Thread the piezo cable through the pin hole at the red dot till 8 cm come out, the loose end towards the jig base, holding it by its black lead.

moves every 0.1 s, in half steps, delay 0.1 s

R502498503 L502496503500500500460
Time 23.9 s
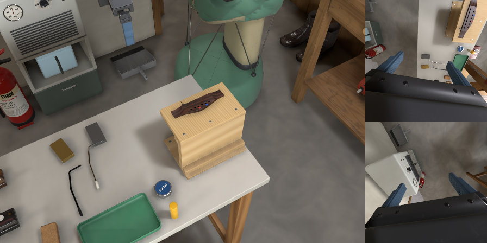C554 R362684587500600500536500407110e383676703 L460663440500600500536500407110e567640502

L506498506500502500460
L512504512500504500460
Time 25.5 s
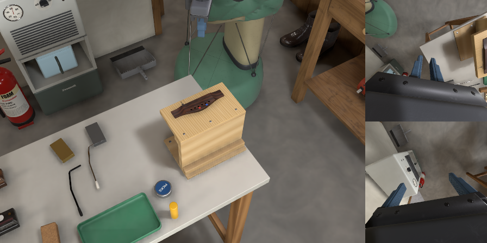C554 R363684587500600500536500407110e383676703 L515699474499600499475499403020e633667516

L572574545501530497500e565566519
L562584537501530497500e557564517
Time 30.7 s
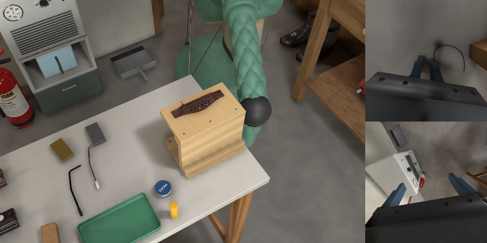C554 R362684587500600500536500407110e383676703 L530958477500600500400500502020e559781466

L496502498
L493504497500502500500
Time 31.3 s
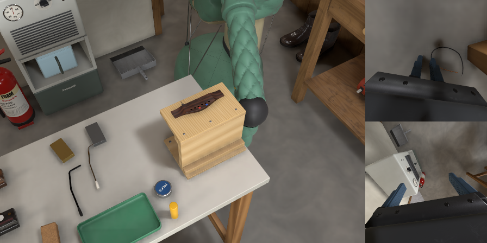C554 R362684587500600500536500407110e383676703 L528960475500600500400500504020e555782466

L495504496499502498500e489514505
L495504496
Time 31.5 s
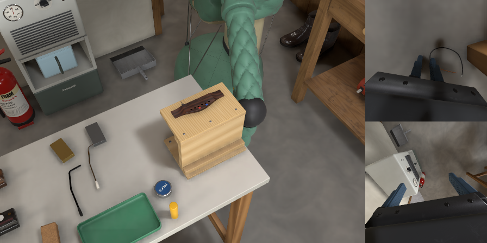C554 R362684587500600500536500407110e383676703 L527961475500600500400500505020e555783466

L495504496500502500500
L492504495
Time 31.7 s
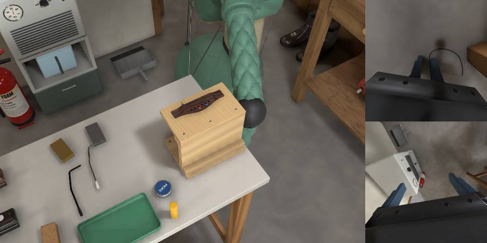C554 R362684587500600500536500407110e383676703 L526962474500600500400500506020e554784466

L493504497500502500500
L492504498
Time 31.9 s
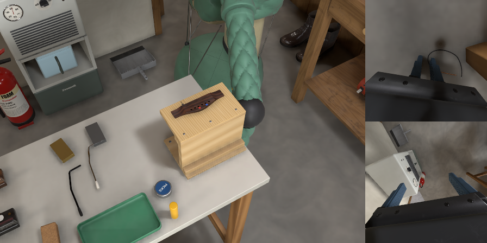C554 R362684587500600500536500407110e383676703 L526963474500600500400500507020e552784467

L492504495498502501500
L495504496
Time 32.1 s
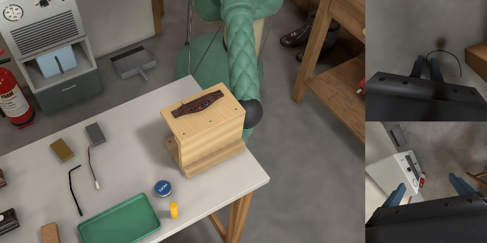C554 R362684587500600500536500407110e383676703 L525964473500600500400500507020e551785467

L499506498
L498506501
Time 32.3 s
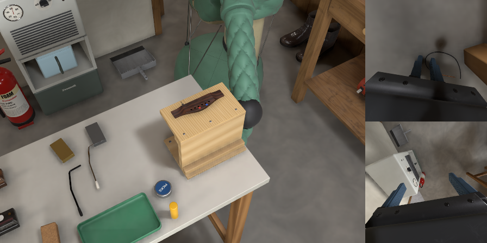C554 R362684587500600500536500407110e383676703 L524965473500600500400500507020e551786467

L501506502
L501506502
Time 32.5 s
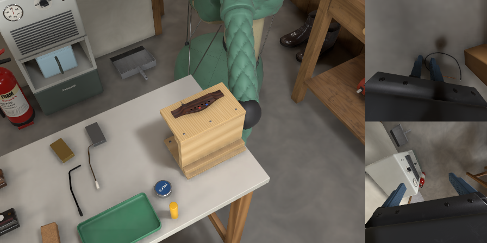C554 R362684587500600500536500407110e383676703 L524966473500600500400500507020e550787467

L500496500
L501496502
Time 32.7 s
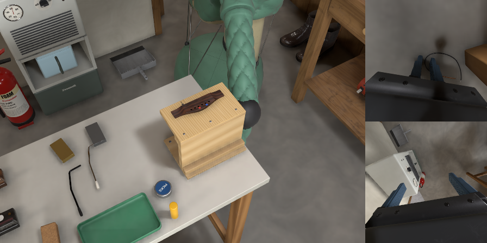C554 R362684588500600500536500407110e383676703 L524966473500600500400500507020e550787467

hold
hold
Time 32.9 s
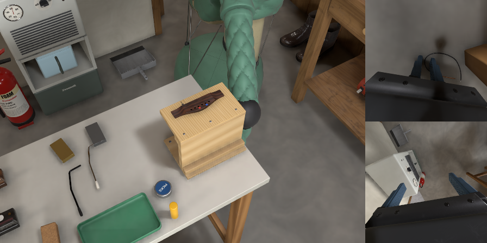C554 R362684587500600500536500407110e383676703 L524966473500600500400500507020e550787467

hold
hold
L500496500500500500480
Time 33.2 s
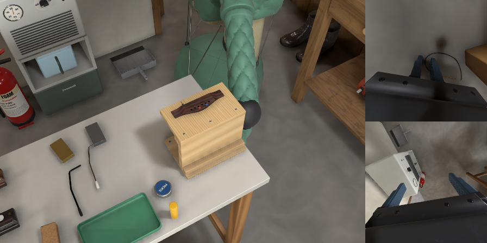C554 R362684587500600500536500407110e383676703 L524966473500600500400500507020e550787467

L501496502
hold
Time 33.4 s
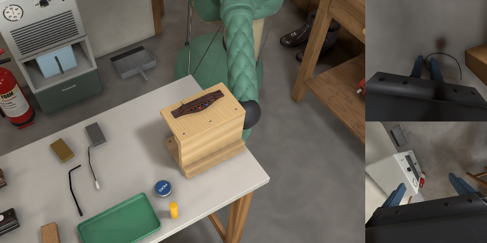C554 R362684587500600500536500407110e383676703 L524965473500600500400500507002e550787467

hold
hold
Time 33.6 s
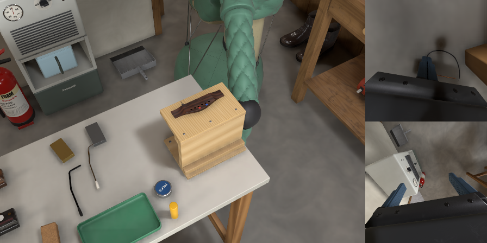C554 R362684587500600500536500407110e383676703 L524965473500600500400500507001e550787467

hold
hold
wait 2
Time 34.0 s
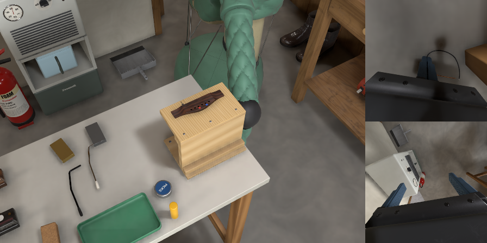C554 R362684587500600500536500407110e383676703 L524965473500600500400500507001e550787467

L501494502
hold
hold
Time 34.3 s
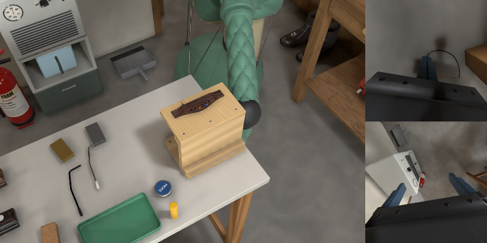C554 R362684587500600500536500407110e383676703 L524965473500600500400500507001e550786467

hold
L502492503
L505484504e509498499
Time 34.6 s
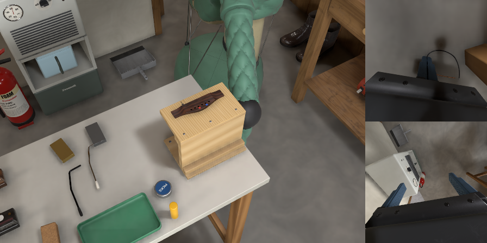C554 R362684587500600500536500407110e383676703 L524965473500600500400500507001e551786467

L509474506e524490497
L511464507e527484495
